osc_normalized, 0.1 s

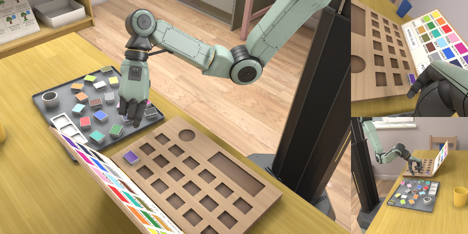R 616 -110 943, 13 -7 -99, 49 87 1, 22, tips 20 28 149, 20 85 150, 8 52 89, -13 48 80. Base. Camera 865 564 1607, -36 -64 -68, -87 49 0

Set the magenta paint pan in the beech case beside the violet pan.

[-0.040, -0.061, -0.004, 0.010, 0.013, -0.105, 0.63, 0.000, 0.000, 0.000, 0.000, 0.000, 0.000, 0.000, 0.000, 0.000, 0.000, 0.000, 0.000, 0.000, 0.000, 0.000]
